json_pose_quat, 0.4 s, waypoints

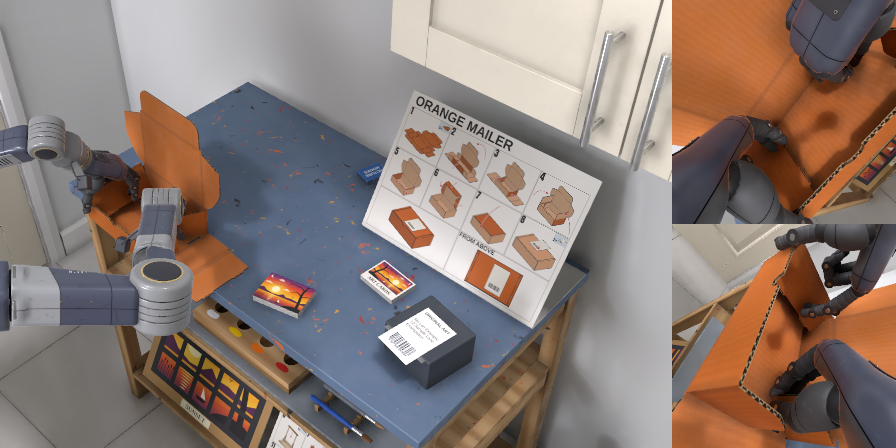R 594 -70 801, 41 -7 -91, 23 97 3, 0, tips 17 38 125, 23 53 126, 6 50 123, -10 43 56, -22 42 51. L 548 82 831, -4 18 -98, -96 25 8, 85, tips 15 3 124, 24 -97 125, 6 -96 126, -9 -40 66, -22 -39 60. Base. Camera -202 -1172 2039, 56 48 -68, 65 -76 0
{"right": {"position": [0.594, -0.070, 0.801], "rotation": [0.210, 0.117, 0.971, -0.012], "gripper": 0.000, "thumb": [0.017, 0.038, 0.125], "index": [0.023, 0.053, 0.126], "middle": [0.006, 0.050, 0.123], "ring": [-0.010, 0.043, 0.056], "little": [-0.022, 0.042, 0.051]}, "left": {"position": [0.548, 0.082, 0.831], "rotation": [0.040, -0.607, 0.789, 0.085], "gripper": 0.085, "thumb": [0.015, 0.003, 0.124], "index": [0.024, -0.097, 0.125], "middle": [0.006, -0.096, 0.126], "ring": [-0.009, -0.040, 0.066], "little": [-0.022, -0.039, 0.060]}, "base": [0.000, 0.000, 0.000]}

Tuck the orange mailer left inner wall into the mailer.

{"right": {"position": [0.595, -0.074, 0.787], "rotation": [0.207, 0.114, 0.971, -0.022], "thumb": [0.016, 0.056, 0.119], "index": [0.021, 0.044, 0.123], "middle": [0.006, 0.047, 0.123], "ring": [-0.011, 0.042, 0.056], "little": [-0.021, 0.041, 0.051]}, "left": {"position": [0.552, 0.087, 0.826], "rotation": [0.065, -0.606, 0.776, 0.165], "gripper": 0.084, "middle": [0.005, -0.094, 0.126], "ring": [-0.009, -0.040, 0.065], "little": [-0.021, -0.039, 0.059]}}
